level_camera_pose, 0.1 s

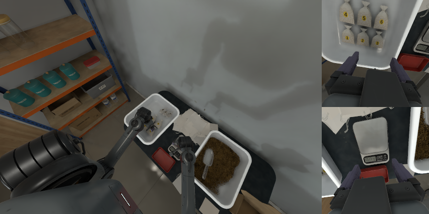R 137 841 123, 0 100 0, 72 0 -69, 94. L -101 793 282, 0 100 0, 72 0 -69, 94. Base. Head 44 61. Camera 968, 0 87 49, 100 0 0
R534710281500600500572500431094 L475698321500600500572500431094 B500500500 E500500

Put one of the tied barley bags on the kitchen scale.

R534710280 L475698320 B500520499
